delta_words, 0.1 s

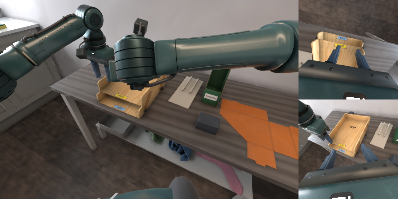R -43 222 365, -11 59 80, 99 -1 14, 77. L -183 304 478, -2 100 2, -89 -3 45, 48. Base. Head 12 42. Camera 497, 0 67 74, 100 0 0

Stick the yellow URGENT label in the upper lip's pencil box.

R right 0 tipaway 0 L left 17 up 47 near 21 tipnear 1 open 14 B500500500
